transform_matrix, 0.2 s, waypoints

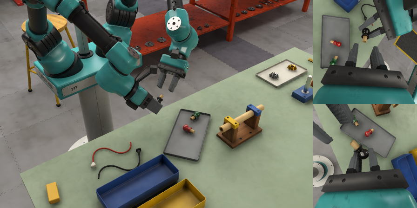R 682 -92 971, 44 58 -68, 90 -30 32, 21. L 653 -21 1009, 27 -69 -67, -90 -43 8, 34. Camera 1350 -612 1664, -61 48 -63, 62 78 -1
right matrix: 0.015 0.897 0.441 0.682 0.755 -0.299 0.583 -0.092 0.655 0.324 -0.682 0.971; gripper: 0.021
left matrix: 0.343 -0.899 0.273 0.653 -0.577 -0.431 -0.693 -0.021 0.741 0.080 -0.667 1.009; gripper: 0.034

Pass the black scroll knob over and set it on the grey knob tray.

right matrix: 0.015 0.897 0.441 0.682 0.755 -0.300 0.583 -0.092 0.656 0.324 -0.682 0.971; gripper: 0.000
left matrix: 0.346 -0.900 0.267 0.656 -0.578 -0.428 -0.695 -0.025 0.739 0.086 -0.668 1.008
